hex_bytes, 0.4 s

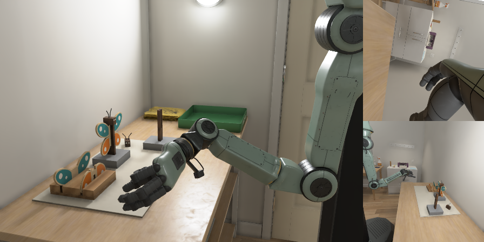R -127 394 745, -90 41 -14, 11 -9 -99, 67, tips 19 10 149, 31 95 150, 8 96 150, -14 48 80. Base. Camera 521, 0 27 96, 100 0 0

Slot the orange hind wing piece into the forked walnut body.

7676768ECA9D831969B497FE8AC80180275680180074A801800800800800800800
